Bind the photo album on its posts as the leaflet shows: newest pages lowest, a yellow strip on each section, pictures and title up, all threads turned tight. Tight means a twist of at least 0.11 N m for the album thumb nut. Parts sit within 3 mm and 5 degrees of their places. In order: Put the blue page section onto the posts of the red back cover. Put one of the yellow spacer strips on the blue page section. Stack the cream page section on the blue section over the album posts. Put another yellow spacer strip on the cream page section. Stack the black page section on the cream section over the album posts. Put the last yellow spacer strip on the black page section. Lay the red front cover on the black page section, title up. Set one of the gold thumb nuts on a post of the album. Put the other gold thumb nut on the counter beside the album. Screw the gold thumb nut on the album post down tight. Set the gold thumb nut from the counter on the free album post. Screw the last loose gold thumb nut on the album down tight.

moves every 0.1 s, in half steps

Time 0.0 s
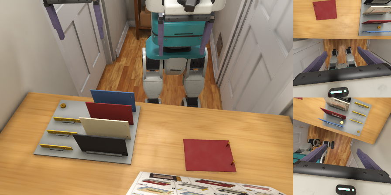C549 R443598406500600500400500497128e408546471 L529605392500600500400500498128e602551401

hold
hold
R498502501
R498504501499502498500
R496504500498504496500e496510506
R494506501499506494500e495510509
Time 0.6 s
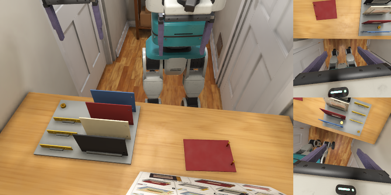C549 R442598407502600499400502499128e408548472 L529605392500600500400500498128e602551401

R494510501499506494500
R492514502499506494500e493520510
R491516500498508492500e492522512
R495516498498508490500e492526510
R497520497499508487500e491530509
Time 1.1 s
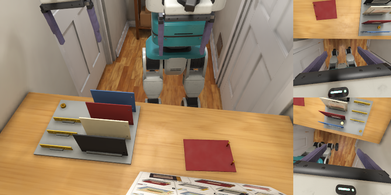C549 R440602407511599498401511506128e405554475 L529605392500600500400500498128e602551401

R498524496499508487500e490536507
R501526493499508487500e490538502
R506528493500506487500e490538498
R511528491500504487500e490540493
R516530486500502487500e491544489
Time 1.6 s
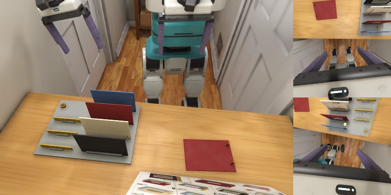C549 R442610404524597496404524512128e403564475 L529605392500600500400500498128e602551401

R521530484500502487500e493542484
R525528482501500488500e494538481
R529528482499498489500e496534471
R535528480500496491500e496532471
R538524476501494493500e499526463
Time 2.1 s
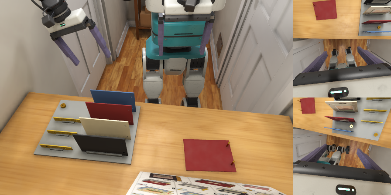C549 R450618399534594498406534510128e401574469 L529605392500600500400500498128e602551401

R538522476502492495500
R536520477501492497500e503518459
R537518479502492499500e505506458 Le501498502
R535514480501492502500e505498458
R535510475500490504500e509490452 Le501498502
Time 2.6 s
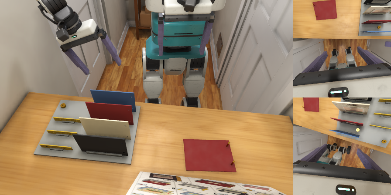C549 R460622393535594502406534503128e402578458 L528605392500600500400500498128e602551401

R529510478502490508500e511484457
R520508482501492511500e512478464
R515506484499494512500e510476469
R509504485499494512500e510474474
R502504486500496513500e511470475
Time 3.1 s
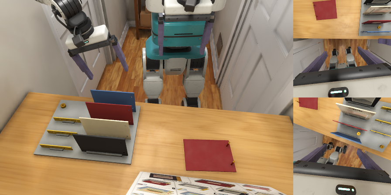C549 R464624388524597504403524497128e405572447 L529605392500600500400500498128e602550402

R497500484498498514500e511466480
R493498485498498514500e510466484
R488498488498498514500e511468486
R484496490498500514500e509470491
R485496491498502514500e508470494
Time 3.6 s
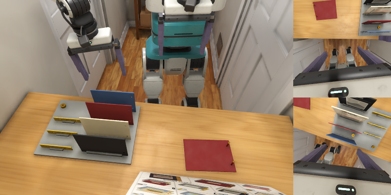C549 R461624385511599502401511496128e408563443 L529605392500600500400500498128e602550402

R483496492497502512500e509472496
R483494492497502512500e508474498
R484494494498502510500e508476498
R487494495499500507500e504484500
R489496496498500505500e505488498
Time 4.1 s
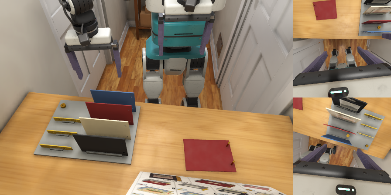C549 R457622383502600500400502497128e410557442 L529605392500600500400500498128e602550402

R493498499500502504500
R497498499
hold
hold
hold
B506500492
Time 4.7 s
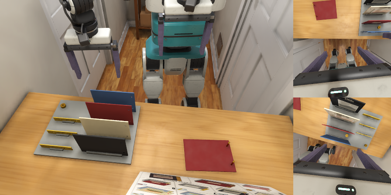C549 R456622383500600500400500498128e411556442 L529605392500600500400500498128e602550402

B516500476
B525499463
R496504497500500500500 B525499462
L497500499 B517499474
L500498504
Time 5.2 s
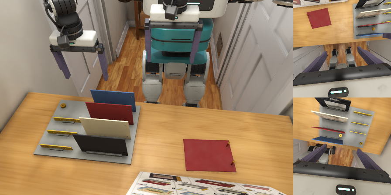C549 R445623381500600500400500509128e406556446 L518606383500600500400500508128e592550385

R504496502 L503498505
hold
hold
hold
hold
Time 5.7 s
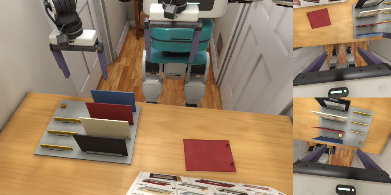C549 R445622382500600500400500509128e406556446 L518605384500600500400500508128e592550385

hold
R503500501500486500460 L496500493500486504500
R504498500500470500460e497514495 L491500485502470508500
R508498498500456500460 L488498477503458510500
R510498497500446500460 L485498471504448511500
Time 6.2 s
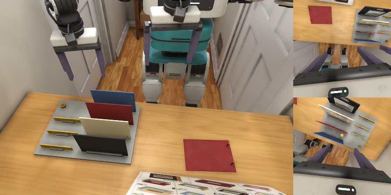C549 R447622382500600500402500483090e406557445 L516605380494600501402494483128e594551385

R511496498500440500460 L484498470506442515500
R510496501500440500460 L484498470506442515500
R510498501500440500460 L484498470508442514500
R511498498500440500471e505494492 L483498468511442514500
R510498497500440500500e504492495 L483498468511444514500
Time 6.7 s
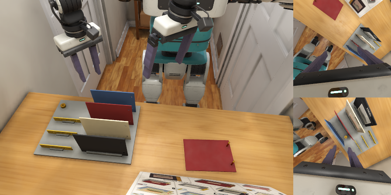C549 R450621381500600500427500432048e407557443 L512605371480598502427486433128e598552384

R511496498500440500500 L486498469514444515500
R511498498500440500500 L484496470515444514500
R511500498500440500500 L484496470517444513500
R509504499500440500500 L484498470520444514500
R509510499500446500500 L484498470520446514500e508504498
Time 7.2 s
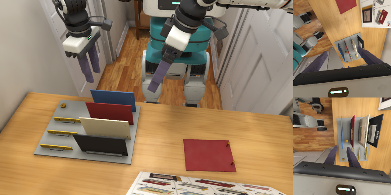C549 R452621381500600500476500403040e407558441 L507604363466594504474494404128e601555383

R506524499500464500500 L483496468522446513500e507500500
R504536500500482500500 L483496468522446513500
R501534502499492498500 L483496468524448513500
R500524500 L484496470527448514500
R500516500 L484496470529448513500
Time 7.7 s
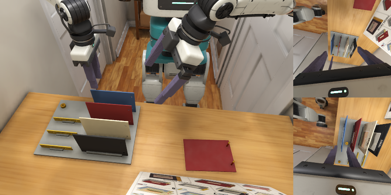C549 R453629381500600500489500401040e407560441 L503603354453588504524518404128e602556383

R500512500e502496499 L484498470528450511500
L484498470530450512500
R500502500 L484496470530450512500
L486496469533452513500
L484496470535454512500
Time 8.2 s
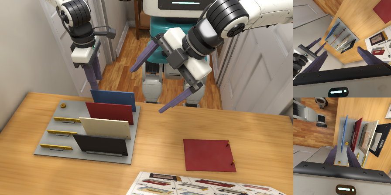C549 R453630381500600500489500401040e407560441 L499602346441580506559548435128e602560382

L483494468535454512500
L484494470537454511500
L484496470538456512500
L485496471538460512500
L488496477531468509500
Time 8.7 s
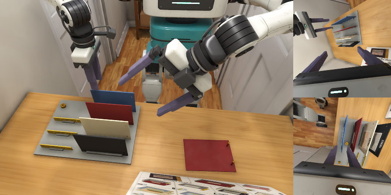C549 R453630381500600500489500401040e407560441 L495601338430571506570570484128e599563381

L493498484522478506500
L495500491511488503500
hold
L500500500
hold
R500502500
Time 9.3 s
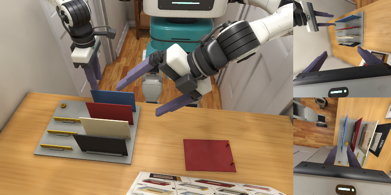C549 R453630381500600500489500401040e407560441 L494601336428570506569572495128e598564381

R502520499
R502538499
R502546499
R500544500
R500542500
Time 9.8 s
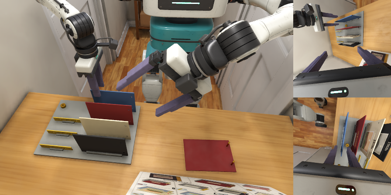C549 R453640381500600500489500401040e407563439 L494601336428570506569572495128e598564381

R500540500
R500536500
R500530500
R500518500
R500506500
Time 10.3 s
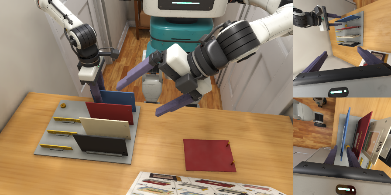C549 R453648381500600500489500401040e407566438 L494601336428570506569572495128e598564381

hold
hold
R500500500500500500460
hold
hold
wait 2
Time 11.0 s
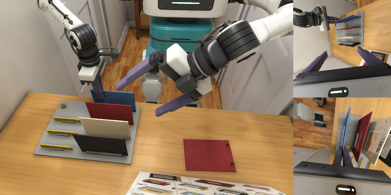C549 R453648381500600500489500401006e407566438 L494601336428570506569572495128e598564381

hold
R500496500
R500480500e504484500 L497502499
R500458500e503480505 L494506501
R500428500 L492508502
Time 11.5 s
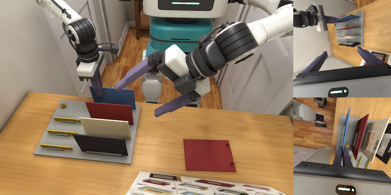C549 R453642381500600500489500401006e407563439 L493601336428570506569572495128e598565381

R500406500 L493508500
R501390497502504499500 L493506500
R504388495505510497500 L493506500
R512416488512526488500e516466484 L493508500
R518452480517542481500e516476479 L491510501
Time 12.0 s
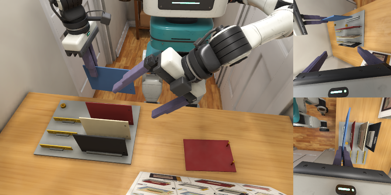C549 R455616379507600505475506403006e409556439 L491603336428569506569572495128e596566381

R520480474519550477500e513490476 L489512502
R521496473517550478500 L487514501
R523504472517550478500 L487512501
R523504472517550478500 L487512501
R523504472517550478500 L487512501
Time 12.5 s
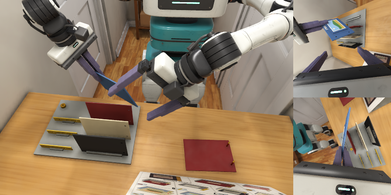C549 R461615372532594513438531428006e411556433 L487607336428570506569572495128e594567380

R523504472517550478500 L487512501
R520504472518550475500e499510498 L489512502
R521502469518550475500 L491510501
R521502469517550478500 L493508500
R521502469517550478500 L494506501
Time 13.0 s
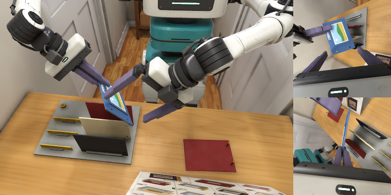C549 R467616364556582507422556471006e411560431 L485609337428570506569572495128e591569380

R518502468517550478500 L494506501
R517502469516548479500 L494506501
R513502476511538484500 L494506501
R510500482509526488500 L494506501
L491508501
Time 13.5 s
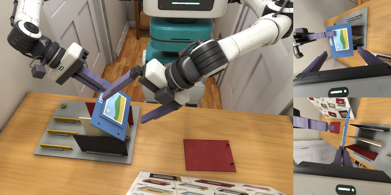C549 R471616357569572495428569506006e409564434 L483611337428570506569572495128e590570380

R501500497501504497500 L488512500
L488512500
L489508502
hold
hold
hold
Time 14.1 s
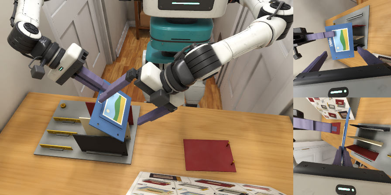C549 R471616357569572494428570506006e409564434 L480613337428570506569572495128e587571381

L485512502
L472522503
L468526505
L473522502
L478520502
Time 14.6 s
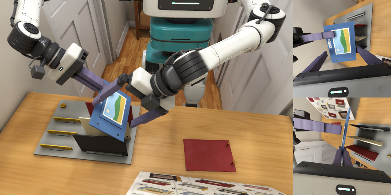C549 R471616357569572494428569506006e409564434 L474618338428570506569572495128e581574381

L482518501
L488510500
hold
L500500500
hold
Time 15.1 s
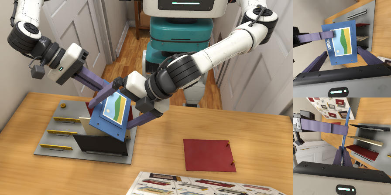C549 R471616357569572494428569506006e409564434 L472621338428570506569572494128e578575382

L502500499500500500491
hold
hold
L498498501500500500491
hold
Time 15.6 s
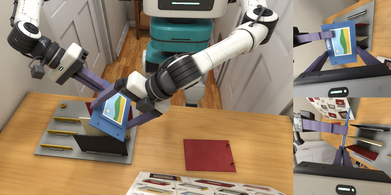C549 R471616357569572494428569506006e409564434 L472621338428570506569572494120e578575382

hold
hold
hold
R502500499500500500534
hold
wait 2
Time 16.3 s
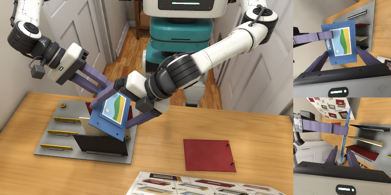C549 R471616357569572494428570506040e409564434 L472621338428570506569572494119e578575382

hold
hold
R492492502 L511510498
R476476503 L528526497
R459474506496490505500 L551538493506488494500
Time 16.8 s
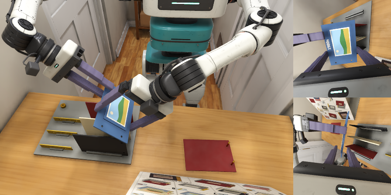C549 R467613357569572494428569505040e408564435 L476625338429570505570571496119e581576381

R446488511489470513500 L573538489512468486500
R441504514486458520500 L585534487517456481500e570458493
R443518513483452522500 L590530486520450479500
R445526514481450523500 L588528487521450476500
R447528513484450524500 L586528488521450476500
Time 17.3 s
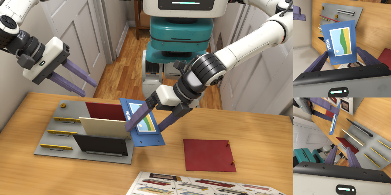C549 R452616361554584508423553464040e411562431 L499634334445583490574555538119e598566380

R446524511484452524500 L588528487521448476500
R446524511481450523500 L589528489521448476500
R445524509481450523500 L590528491521448476500
R445524509481452523500 L588528492521450476500
R445524509481452523500e494494513 L588526492521450476500
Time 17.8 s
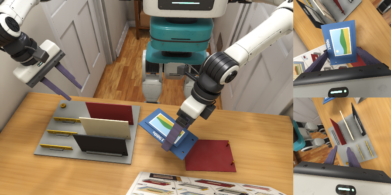C549 R437623364530595512441528424040e411563430 L524642331470595486554528579119e602556383

R444524508483450522500 L589526493521448476500
R446526507484450524500 L589526493519448477500
R445532505481452523500 L587526494519450477500
R447544506483454522500 L583530495519454477500e494520494
R454562504485458518500 L573538498517458481500e498534489
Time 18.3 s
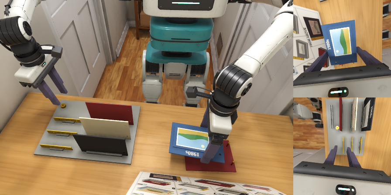C549 R422633365505600504479505402040e408564436 L547649330496600496514504599119e601557383

R469574502489470513500 L550542498511470487500e501538490
R484580500493486509500 L524542497505486492500e500536493
R496572500497496502500 L504532500
R498558501 L500516500
R498542501500500500500
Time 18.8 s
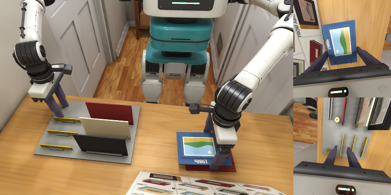C549 R419652365500600500489500401040e406570438 L552657329501600500504500600119e600564381

R500530500
R502520499 L500498500
R500514500
R500508500
hold
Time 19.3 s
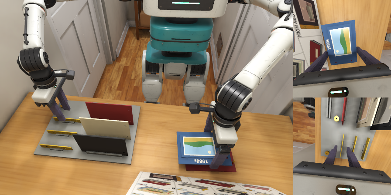C549 R419656365500600500489500401040e406572437 L552657330501600500504500600119e600564381

hold
hold
R501510502 L516506500
R499520503e501500497 L531514500
R498524501e502498496 L537516499
R499524498 L530514499501500502500
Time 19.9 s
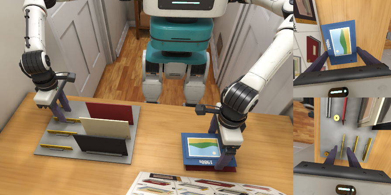C549 R419659366500600500489500401040e406572437 L557660329501600500504500600119e605565381

R500524500 L518510499
R500522500 L504508500
R500520500 L500512500
R500518500 L500514500
L500514500
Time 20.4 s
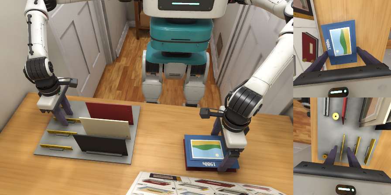C549 R419665366500600500489500401040e407573435 L560663329500600500504500600119e606567381

R500504500 L500514500
hold
L500502500
hold
hold
R500498500500500500460 L500508500
